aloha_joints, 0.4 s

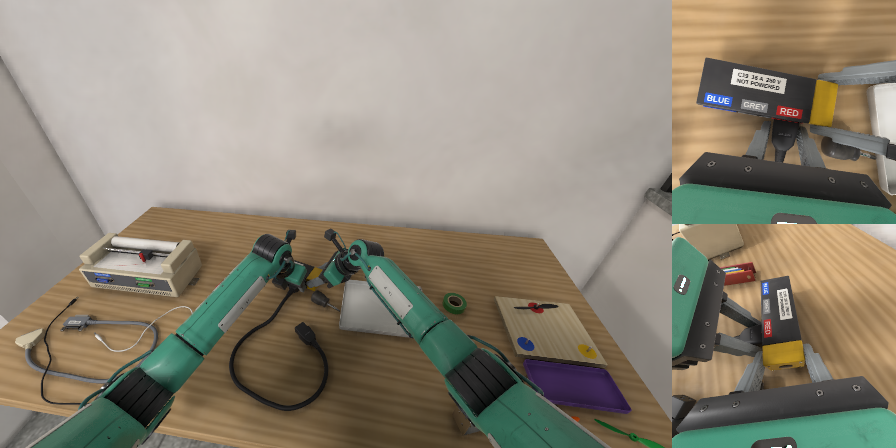R joints 50 -2 -41 50 -120 57 -46, 759 108 837, 25 68 -69, 94 -35 0, 55. L joints 40 17 -35 78 -148 82 8, 731 167 825, 35 -13 -93, -35 -94 0, 39. Torso joints 669. Camera 141 6 1477, 81 6 -58, 7 -100 0
[0.706, 0.304, -0.606, 1.358, -2.588, 1.432, 0.138, 0.35, 0.869, -0.040, -0.713, 0.880, -2.094, 0.998, -0.811, 0.50, 0.669]

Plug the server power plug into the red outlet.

[0.716, 0.328, -0.598, 1.435, -2.568, 1.499, 0.161, 0.35, 0.867, -0.036, -0.716, 0.893, -2.096, 1.001, -0.801, 0.41, 0.669]
